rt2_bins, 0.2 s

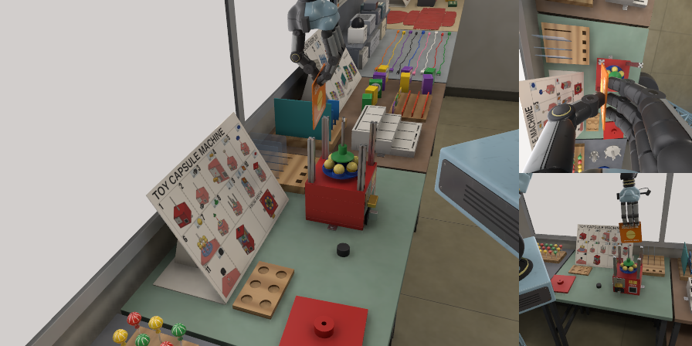R 661 205 393, 2 -14 -99, -64 -76 10, 0, tips 0 -11 175, 30 9 177, 0 9 177, -30 9 177. Camera -342 672 785, 82 -24 -52, -32 -94 -7

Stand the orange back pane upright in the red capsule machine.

0 128 128 124 129 128 122 255 128 128 128 128 128 128 128 128 128 128 128 128
